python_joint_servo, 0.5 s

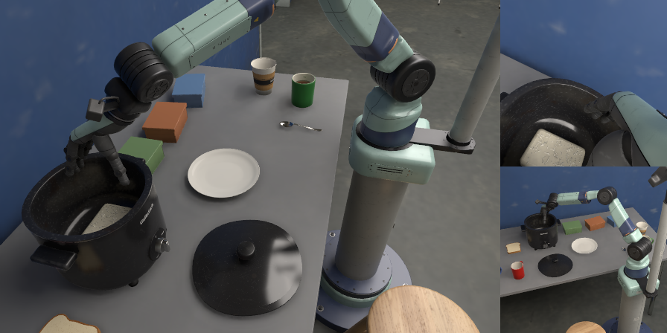R joints -31 45 21 63 135 -43 -107, 594 493 224, 1 27 -96, 100 -1 0, 96, tips 15 -12 123, 21 106 124, 4 106 125, -13 107 122, -28 104 102. Camera 154 912 705, 22 -71 -67, -96 -26 -3
arm.servo_j([-0.544, 0.781, 0.374, 1.106, 2.352, -0.750, -1.868])
arm.gripper.move(0.096)
arm.move_thumb(0.015, -0.012, 0.123)
arm.move_index(0.021, 0.106, 0.124)
arm.move_middle(0.004, 0.106, 0.125)
arm.move_ring(-0.013, 0.107, 0.122)
arm.move_little(-0.028, 0.104, 0.102)

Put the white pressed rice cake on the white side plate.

arm.servo_j([-0.641, 0.984, 0.284, 0.956, 2.298, -0.790, -1.869])
arm.move_thumb(0.016, -0.013, 0.123)
arm.move_little(-0.028, 0.105, 0.103)
